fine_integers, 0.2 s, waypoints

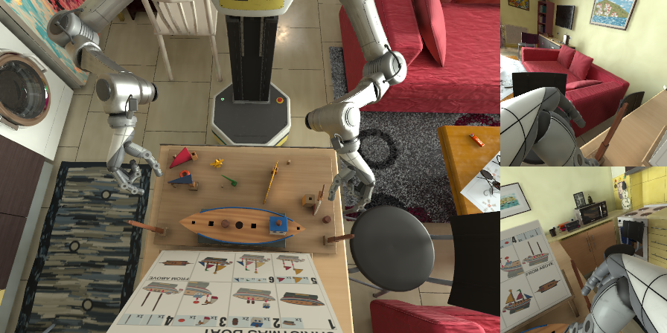R 751 -256 1123, 49 59 -64, 77 -64 -1, 29, tips 14 20 134, 17 82 135, 7 47 80, -11 43 71. L 781 269 1060, 67 -29 -69, -38 -92 2, 34, tips 13 -16 134, 16 -85 136, 6 -47 80, -11 -43 71. Base. Camera 931 9 1767, -33 0 -94, -2 100 0
75105,-25558,112270,-23200,-10804,-10773,2863,1354,1969,13370,1659,8180,13499,688,4724,8006,-1065,4317,7121,78092,26943,105990,26861,-5240,11536,3397,1288,-1600,13435,1629,-8546,13564,620,-4688,8023,-1085,-4336,7146,0,0,0

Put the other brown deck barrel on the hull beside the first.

75107,-25395,112308,-23220,-10800,-10772,2899,1399,2039,13384,1663,8115,13540,690,4748,7985,-1069,4369,7059,77042,29859,98396,24591,-8246,11836,3386,1352,-1597,13441,1623,-8524,13562,618,-4690,8034,-1098,-4300,7109,25,-2,-4
